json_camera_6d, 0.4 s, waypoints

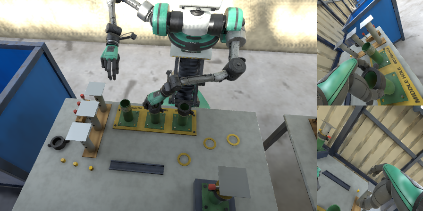R -214 -153 957, -1 90 44, -4 44 -90, 79, tips 15 0 124, 24 93 125, 6 94 126, -10 40 66, -21 39 59. L -24 0 1109, 1 58 81, 100 -7 4, 66, tips 29 -7 124, 22 -88 125, 4 -87 125, -10 -43 55, -22 -42 51. Base. Camera 1074, -1 -58 -81
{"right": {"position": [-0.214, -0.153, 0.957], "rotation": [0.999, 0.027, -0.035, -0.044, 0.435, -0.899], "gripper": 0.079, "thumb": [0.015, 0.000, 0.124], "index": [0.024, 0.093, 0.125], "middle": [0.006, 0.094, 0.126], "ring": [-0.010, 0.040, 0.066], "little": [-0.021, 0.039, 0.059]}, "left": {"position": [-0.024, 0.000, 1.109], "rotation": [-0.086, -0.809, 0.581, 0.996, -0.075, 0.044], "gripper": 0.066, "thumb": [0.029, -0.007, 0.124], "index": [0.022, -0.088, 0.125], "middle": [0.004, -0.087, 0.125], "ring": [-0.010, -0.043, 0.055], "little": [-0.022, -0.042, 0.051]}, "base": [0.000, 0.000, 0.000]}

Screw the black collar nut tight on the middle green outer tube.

{"right": {"position": [-0.214, -0.153, 0.956], "rotation": [0.999, 0.027, -0.035, -0.044, 0.435, -0.899], "gripper": 0.078, "thumb": [0.015, 0.000, 0.124], "index": [0.023, 0.093, 0.125], "middle": [0.006, 0.094, 0.126], "ring": [-0.010, 0.040, 0.066], "little": [-0.021, 0.040, 0.059]}, "left": {"position": [-0.023, 0.000, 1.109], "rotation": [-0.058, -0.811, 0.582, 0.998, -0.052, 0.028], "gripper": 0.072, "thumb": [0.029, -0.003, 0.124], "index": [0.022, -0.091, 0.125], "middle": [0.004, -0.089, 0.125], "ring": [-0.010, -0.042, 0.056], "little": [-0.021, -0.041, 0.051]}, "base": [0.000, 0.000, 0.000]}
